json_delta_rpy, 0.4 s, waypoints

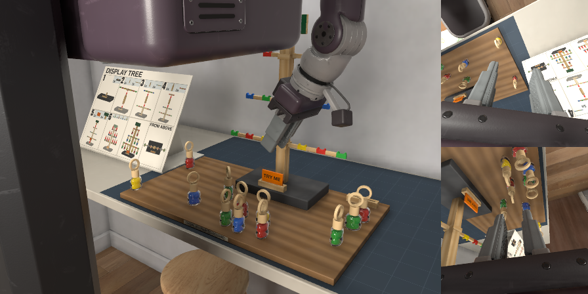R 306 -65 208, 5 50 -87, -99 12 1, 24. L 274 384 341, 0 0 -100, 56 83 0, 46. Base. Camera -295 -415 432, 74 59 -32, 62 -78 -1

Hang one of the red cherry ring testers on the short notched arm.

{"right": {"position": {"x": 10.9, "y": 41.8, "z": -95.2}, "rotation": {"roll": -0.3, "pitch": -0.3, "yaw": -1.0}}, "left": {"position": {"x": -0.5, "y": 0.2, "z": -0.3}, "rotation": {"roll": 0.0, "pitch": 0.1, "yaw": 0.0}}, "base": {"forward": 0.1, "left": 0.0, "turn_left": 0.0}}
